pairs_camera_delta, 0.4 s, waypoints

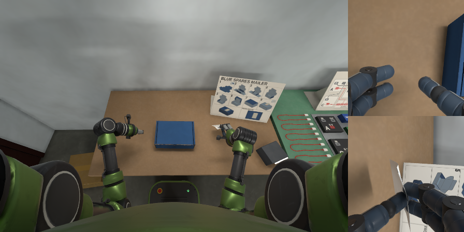R 298 74 863, -9 -37 93, -5 -93 -37, 0, tips 0 -6 144, 12 5 147, -12 6 146. L -231 99 836, -1 22 98, 100 0 0, 28, tips 0 23 146, 12 -22 146, -12 -22 146. Base. Head 0 60. Camera 1771, 0 -50 -87

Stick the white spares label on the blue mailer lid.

R: position x=-124 y=-22 z=-3 rotation rx=+0.7 ry=+0.1 rz=+0.1 thumb thumb_x=+0 thumb_y=+17 thumb_z=-9 index index_x=+0 index_y=-19 index_z=-10 middle middle_x=+0 middle_y=-16 middle_z=-8 | L: position x=+1 y=+0 z=+0 grip=+1 thumb thumb_x=+0 thumb_y=+0 thumb_z=+0 middle middle_x=+0 middle_y=+0 middle_z=+0 | base forward=+0 left=+0 turn_left=+0.0
